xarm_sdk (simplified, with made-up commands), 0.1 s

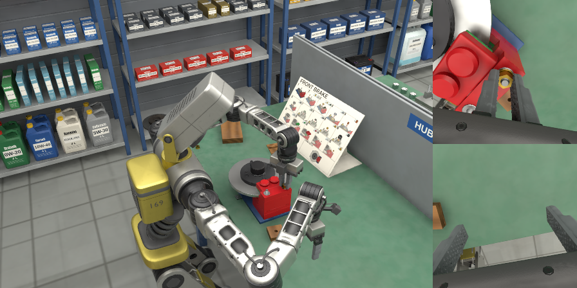R 329 -361 132, 0 -1 -100, -1 -100 1, 100. L 408 -99 143, 0 0 -100, 47 -88 0, 16. Base. Camera -223 -1075 1149, 29 76 -58, 92 -39 -5
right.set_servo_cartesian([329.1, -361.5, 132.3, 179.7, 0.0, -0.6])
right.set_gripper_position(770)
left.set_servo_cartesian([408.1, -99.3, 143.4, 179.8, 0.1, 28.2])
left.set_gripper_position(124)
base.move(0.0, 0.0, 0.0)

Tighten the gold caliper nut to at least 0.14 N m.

right.set_servo_cartesian([329.3, -361.6, 132.2, 179.7, 0.0, -0.6])
left.set_servo_cartesian([409.4, -99.4, 143.6, 179.8, 0.1, 0.1])
left.set_gripper_position(1)
base.move(0.0, -0.1, 0.0)
